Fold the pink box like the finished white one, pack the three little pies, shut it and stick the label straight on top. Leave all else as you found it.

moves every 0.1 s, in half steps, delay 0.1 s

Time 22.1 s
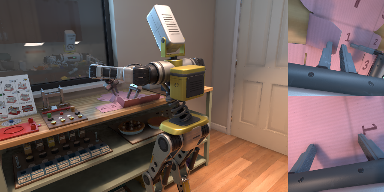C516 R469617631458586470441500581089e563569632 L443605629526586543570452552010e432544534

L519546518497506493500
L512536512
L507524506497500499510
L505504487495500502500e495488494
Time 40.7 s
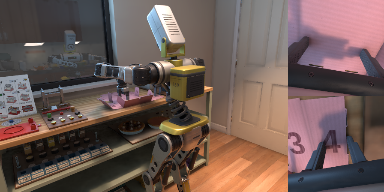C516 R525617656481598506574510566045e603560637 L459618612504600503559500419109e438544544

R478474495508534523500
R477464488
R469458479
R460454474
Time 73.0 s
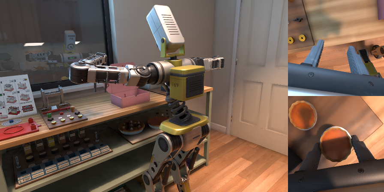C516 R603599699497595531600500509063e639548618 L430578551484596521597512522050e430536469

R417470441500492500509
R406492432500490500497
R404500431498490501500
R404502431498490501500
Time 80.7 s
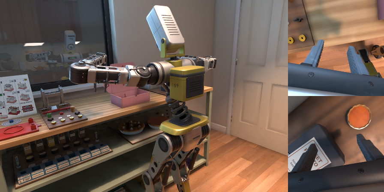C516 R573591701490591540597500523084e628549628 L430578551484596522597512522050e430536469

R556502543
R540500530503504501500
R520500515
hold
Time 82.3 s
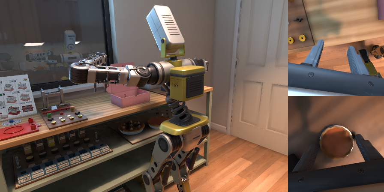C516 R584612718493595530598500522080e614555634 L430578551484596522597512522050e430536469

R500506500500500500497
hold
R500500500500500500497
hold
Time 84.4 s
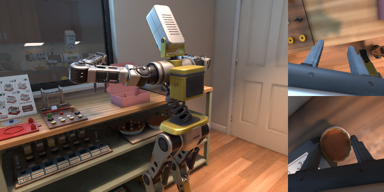C516 R572590708492595530597500526061e618548633 L430578551484596521597512522050e430536469

R408502423498492501500
R408502423498492501500
R410502422498492501500
R409502420500492500500
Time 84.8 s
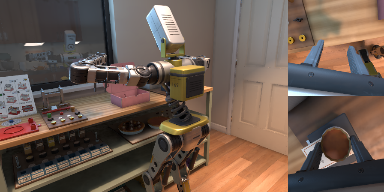C516 R553590691491595530595500532059e616548634 L430578551484596521597512522050e430536469

R408502423500492500500e457496517
R408500423498492501500
R411498424498492501500
R411500424500492500500
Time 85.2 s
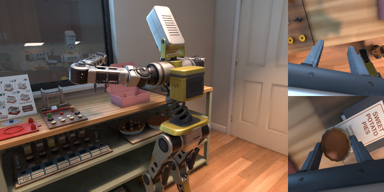C516 R533590674489595529593500537059e607548637 L430578551484596521597512522050e430536469

R409502424500490500500
R406502426498488501500
R405502429498486501500
R402504432500486500500e410498499
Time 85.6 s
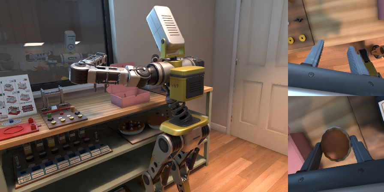C516 R513590658487595528590500544059e592549640 L430578551484596521597512522050e430536469

R402504432500484500500e412494493
R404504433501484502500
R412504441501486502500
R424502448500488500500
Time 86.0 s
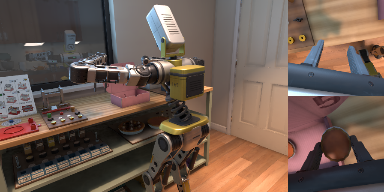C516 R492591643484595526584500554059e572549638 L430578551484596521597512522050e430535469

R443502460500490500500
R462500473501492502500
R481500487
R494500496
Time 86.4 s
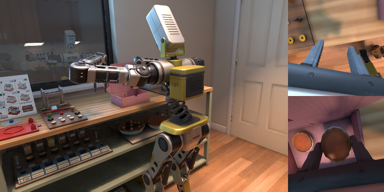C516 R479591634482595525580500560059e559549635 L430578551484596521597512522050e430535469

hold
hold
R497516503
R494536507
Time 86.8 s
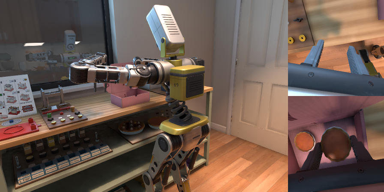C516 R478592633481595525580500560059e558549634 L430578551484596522597512522050e430535469

R494560511e499522498
R492572512
R494572507
R498564501
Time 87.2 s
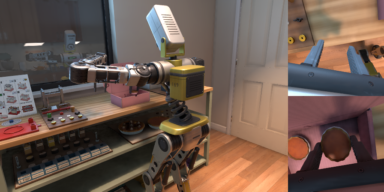C516 R476605636481595525580500560059e558554634 L430578551484596522597512522050e430535469

R500548500
R500532500
R500522500
R500518500500500500521
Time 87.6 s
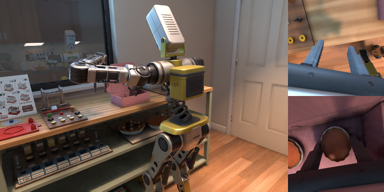C516 R476615636481595525580500560059e558560633 L430578551484596522597512522050e430535469

hold
hold
hold
hold
R502490499
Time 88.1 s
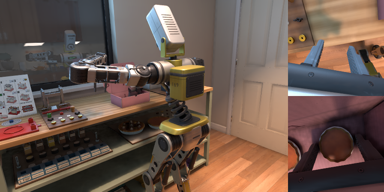C516 R476616636481595525580500560080e558561633 L430578551484596522597512522050e430535469

R504474498
R503452497
R506430493e499460507
R511412484
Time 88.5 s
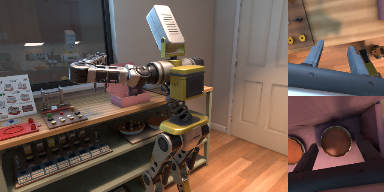C516 R477609635481595525580500560080e558559633 L430578551484596521597512522050e430535469

R523406479499500498504
R562422481500490496500
R599442491501478493500
R618452495503474492500
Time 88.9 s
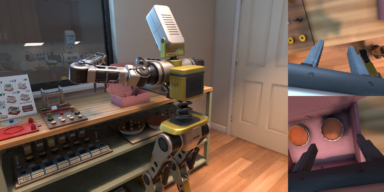C516 R486591631482595524576498564084e563549636 L430578551484596522597511522050e430536469

R620452494503474492500
R618452495502474490500e604474508
R617454496502474490500e605472499
R608458496502474490500
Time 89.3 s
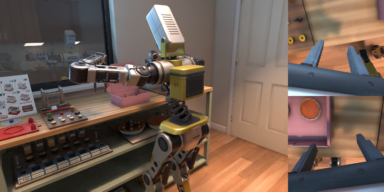C516 R512580630482596523562493578084e586545640 L430578551484596522597511522050e430535469

R592464496500478491500
R569472498499484494500
R548482498500490496500
R526492499501494497500
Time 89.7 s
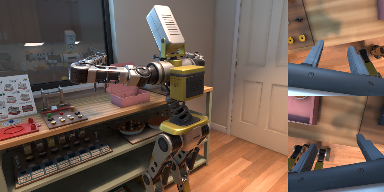C516 R530573629483596522550489586084e604542638 L430578551484596522597512522050e430536469

hold
R500500500
hold
hold
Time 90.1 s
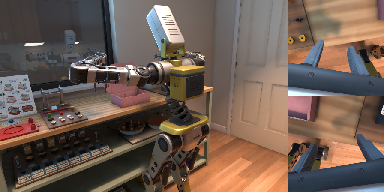C516 R532572629484596522548488587084e607541637 L430578551484596522597512522050e430536469

B500500503
B500500509
B499500517
B499500524
L499500498 B499500530
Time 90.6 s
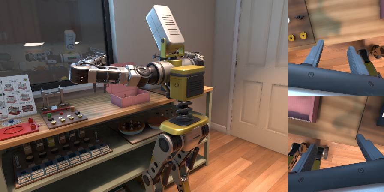C516 R529572629483596522546488588084e604541638 L429578548483596521596512524050e432536465

R498500501 L499500498 B499500536
B499500542
B499500549
R499500498 B499500554
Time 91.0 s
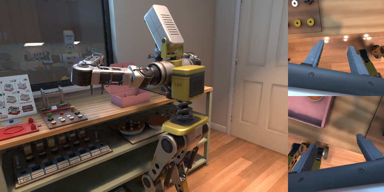C516 R518572626481596520536488592084e591541643 L427578535481596519593512534050e439536453

B499500559
B498500564
L501500497 B498500568
L501500497 B498500572
